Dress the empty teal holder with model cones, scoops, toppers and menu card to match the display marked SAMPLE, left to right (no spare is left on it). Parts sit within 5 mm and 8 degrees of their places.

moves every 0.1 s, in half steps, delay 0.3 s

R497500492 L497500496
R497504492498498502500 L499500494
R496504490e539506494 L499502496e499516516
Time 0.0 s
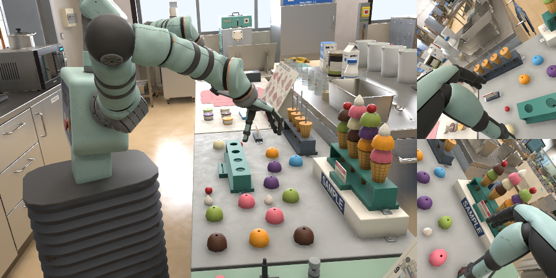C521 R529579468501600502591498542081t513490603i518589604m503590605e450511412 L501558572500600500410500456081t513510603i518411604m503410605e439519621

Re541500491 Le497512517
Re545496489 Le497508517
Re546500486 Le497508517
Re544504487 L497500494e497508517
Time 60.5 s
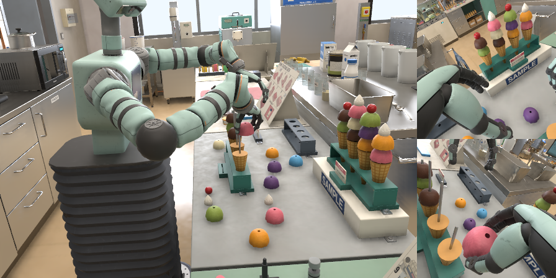C521 R523588513480593531584500554046t513510604i517567605m503568605e465565431 L535578548495592461401499510068t513501605i518420605m503421605e495548637

L552542585504510499500
L550550581504510499500
L544566572504508497500
L536580559504508497500
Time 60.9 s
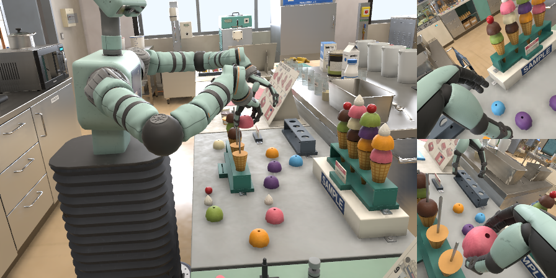C521 R523586516480593533586500551046t513510604i518567605m503568605e468562432 L547587567493593464402499518068t513501605i518420605m503421605e489555649

L525592541
L514602522
L504606510
L498602500
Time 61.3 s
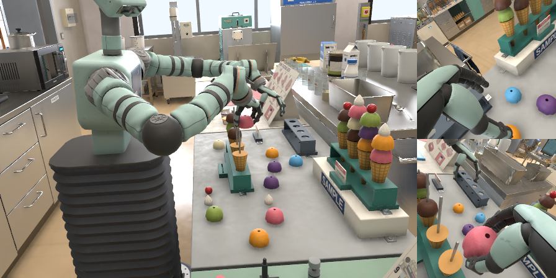C521 R523586516480593533586500552045t513510604i518567605m503568605e468563432 L556603582491594467403499525068t513501605i518420605m503421605e484563654

L496582499
L496558501
L496528501
L496506499
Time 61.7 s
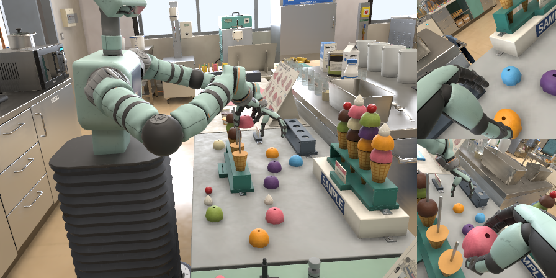C521 R523586516480593533586500552045t513510604i518567605m503568605e468563432 L558626584491594467403499525068t513501605i518420605m503421605e482575651

hold
hold
hold
hold
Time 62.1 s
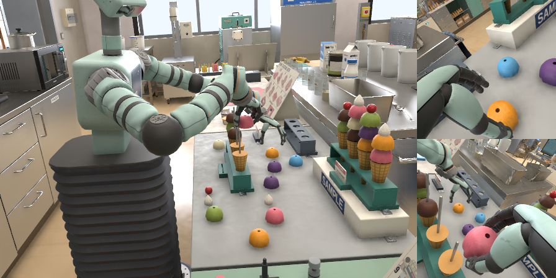C521 R523586516480593533586500552045t513510604i518567605m503568605e468563432 L557632584491594467403500525068t513501605i518420605m503421605e481579649

L500496500
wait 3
R486508525
R477518544
R480516540 L498498500
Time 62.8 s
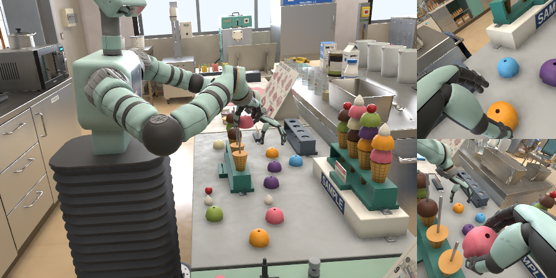C521 R523586516480592533586500552045t513510604i518567605m503568605e468563432 L558632584491594467403500525068t513501605i518420605m503421605e481579649

R486510525500500498500
R490510512
R494516503
R498538500
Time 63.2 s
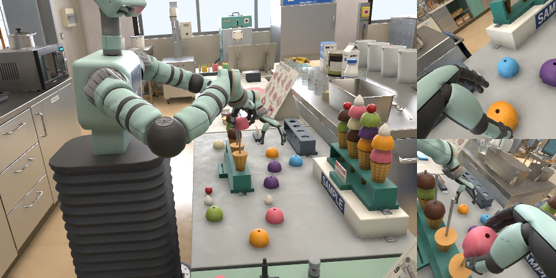C521 R520589522480593532586500551045t513510604i518567605m503568605e470565435 L558632584491594467403500525068t513501605i518420605m503421605e481579649

R498560500
R498570500
R498568500
R498554500
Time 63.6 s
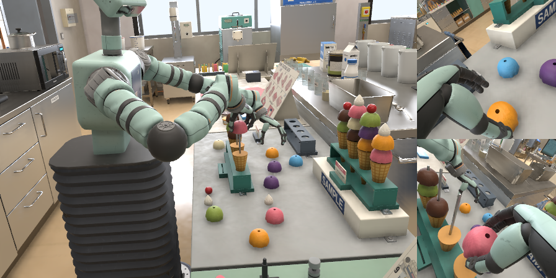C521 R519594524481593532586499551045t513510604i518567605m503568605e469569435 L558632584491594467403500525068t513501605i518420605m503421605e481579649

R498538500
R498520500
hold
hold
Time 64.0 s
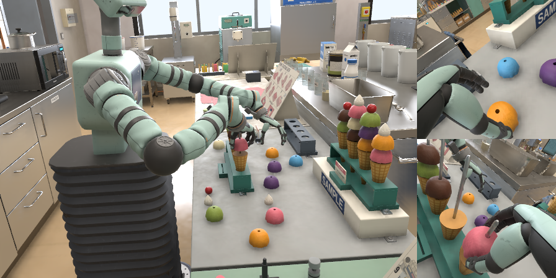C521 R519609524481593533586500552045t513510604i518567605m503568605e466577437 L558632584491594467403500525068t513501605i518420605m503421605e481579649

R498498500500498500500t501511499i499493499m501496499 L498522500t500497500i500503500m500503500
R498498500500494500500t500504500i500498500m500498500 L496546501t500495500i500505500m500505500
Rt500499500i500501500m500501500 L496548501i500505500m500505500
Rt500499500i500501500m500501500 L498540500500500498500t500495500i500505500m500505500
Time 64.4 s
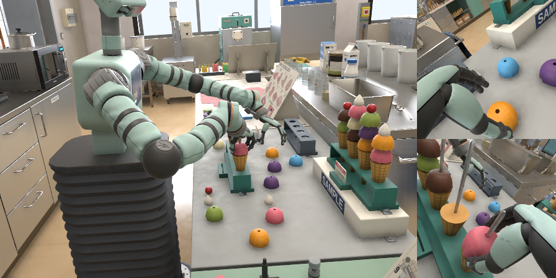C521 R519612524481593532586500552045t513510604i518567605m503568605e465579437 L558632584491594467403500525068t513501605i518420605m503421605e481579649

Rt500499500i500502500m500502500 L498522500t500495500i500505500m500505500
Rt500498500i500502500m500503500 Lt500495500i500505500m500505500
Rt500495500i500506500m500506500 Lt500496500i500505500m500505500
R498490500t500493500i500508500m500507500 Lt500496500i500505500m500505500
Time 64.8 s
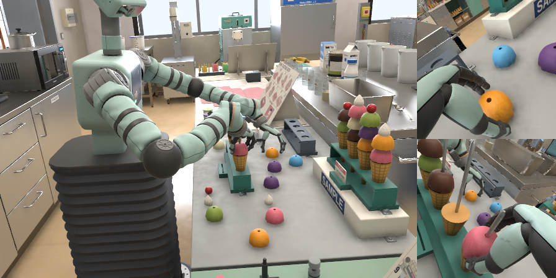C521 R519612524480593532584500554049t513508604i518569605m503569605e466579437 L558642584491594467403500525058t513496605i518426605m504426605e480584646

R498456500500502500500i500506500e512484498 Lt500501500i500505500m500505500
R500418500t500497500e522460496 Lt500497500i500501500m500501500
R504400501e528444496 Lt500490500i500504500m500501500
R514396500500496500500e531440501 Lt500484498i500506499m500502499
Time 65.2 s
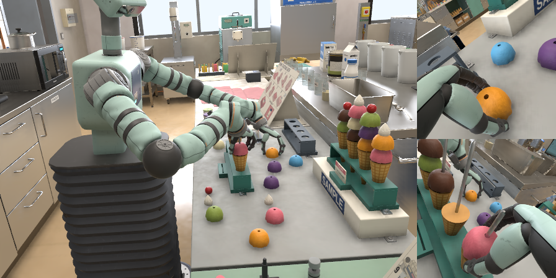C521 R519611524480593532584500554059t513504604i518575605m503575605e466578437 L558643584492594467403500525049t513492605i518431605m504431605e480585646

R544420495500486500500e539460518 Li499508499m500504499
R575452490500478500500e548484537 Lt501485499i499510499m500506499
R589500488500476502500 Lt501486499m500507499
R585540488500476500500 L498490500
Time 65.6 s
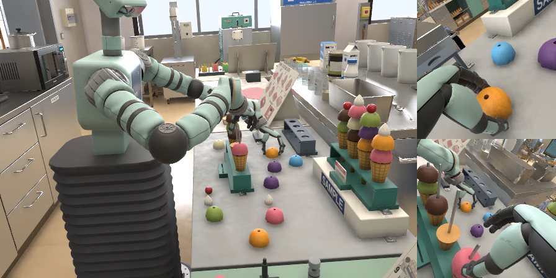C521 R521592524480593532584500554064t513501604i518577605m503577605e471567436 L558643584492594467403500525047t513491605i518432605m503432606e480585646

R563574490500482498500 L498458500
R539596492498490498500 L498420500
R517606495498496498500 L494400499
R504608499 L493394497
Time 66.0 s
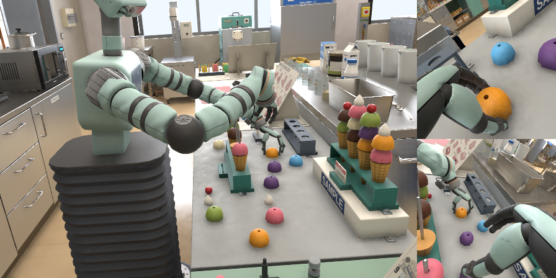C521 R539591521474592528573500568064t513501604i518577605m503577605e481568445 L558643584492594467403500525046t513491605i518433605m503432605e480585646

R498608500 L491394495
R498604498 L486394490
R498580498500502498500 L477398483
R496552501 L468402475
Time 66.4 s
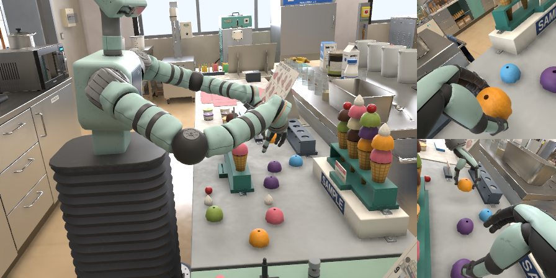C521 R545613520472592526569501572064t513501604i518577605m503577605e481579452 L557624584492594467403501524046t513491605i518433605m503433605e481576652

R496526501 L456410465
L444420454
L437430449
L432438444
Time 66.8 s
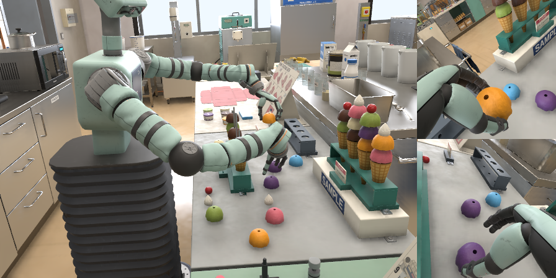C521 R545631520473593526570500571064t513501604i518577605m503577605e478588456 L553602580492594467403501524046t513491605i518433605m503433605e483565655

L430442442
L428444443
L428444441
L430450444
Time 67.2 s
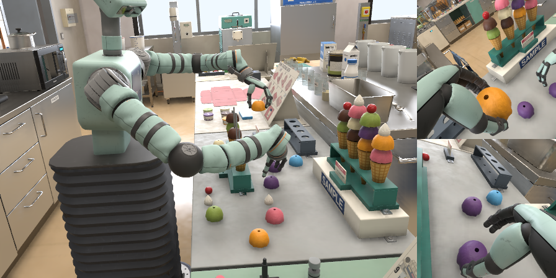C521 R545632520473593526570500571064t513501604i518577605m503577605e478588456 L540587569493594467403501524046t513491605i518433605m503433605e486557654

L444476456
L461502470
L479506485
hold
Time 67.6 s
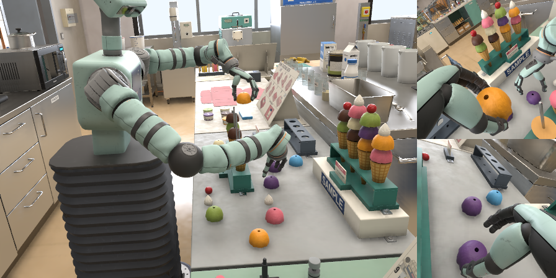C521 R545632520473593526570500571064t513501604i518577605m503577605e478588456 L526576556492594467403501524046t513491605i518433605m503433605e490548649

hold
hold
hold
hold
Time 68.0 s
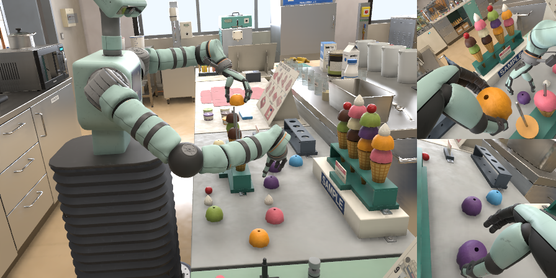C521 R545632520473593526570500571064t513501604i518577605m503577605e478588456 L521577552492594467403500525046t513491605i518433605m503433605e492548646

L490510475
L484520454
L487516458
L492508475
L494510491
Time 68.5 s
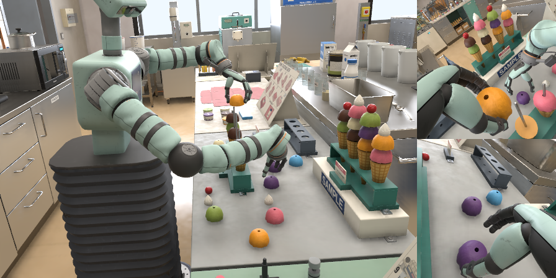C521 R545632520473593526570500571064t513501604i518577605m503577605e477588456 L520578550492594467403500525046t513491605i518433605m503433605e492548644

L496516499
L496532503
L498550502
L498558500
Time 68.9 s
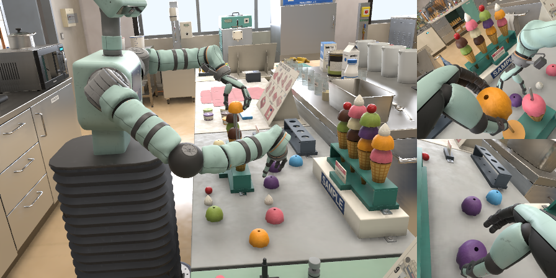C521 R545632520473593526570500571064t513501604i518577605m503577605e478588456 L519581543492594467403500525046t513491605i518433605m503433605e495550638

L498558500
L498558502
L496556503
L496552503
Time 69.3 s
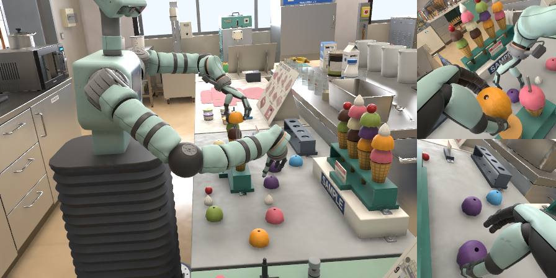C521 R545632520473593526570500571064t513501604i518577605m503577605e478588456 L519592544492594467403500525046t513491605i518433605m503433605e494558638

L498548500
L498540500
L498530500
L498514502
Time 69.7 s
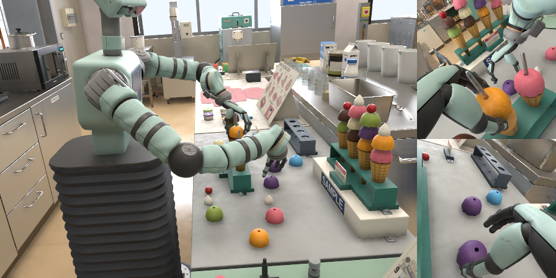C521 R545632520473593526570500571064t513501604i518577605m503577605e478588456 L519605544492594467403500525046t513491605i518433605m503433605e492567639

hold
hold
L498498500
hold
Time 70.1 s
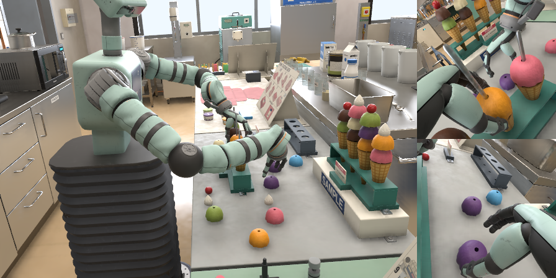C521 R545632520473593526570500571064t513501604i518577605m503577605e478588456 L519612544492594467403500525046t513491605i518433605m503433605e490572638

hold
R498522502t500506500i500494500m500495500 L498498500500504500500t500492500i500505500m500503500
R498546502 L498498500500508500500t499500500i500501500m500501500
R498548502t500506500i500495500m500495500 Lt500501500i500499500m500499500
R498540502t500506500i500495500m500495500 Lt500501500i500498500m500498500
R498522500t500505500i500495500m500495500 Lt500501500i500497500m500497500
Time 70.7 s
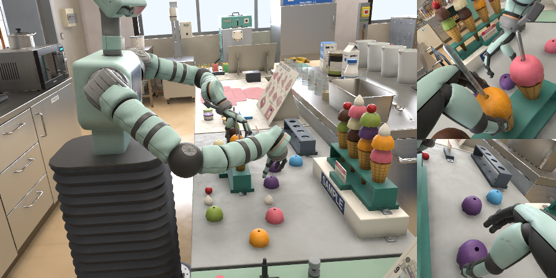C521 R545634520473593526570500571062t513502604i518576605m503577605e477589457 L519612543491594467403500526046t513491605i518433605m503433605e490572638

R498504500t500505500i500495500m500495500 Lt500502500i500497500m500497500
Rt499500500i500500501m500498500 Lt500507500i500492500m500492500
Rt500505500i500497500 L498490500t500506500
Rt500511499i500494499m501498499 L498454502t500504500
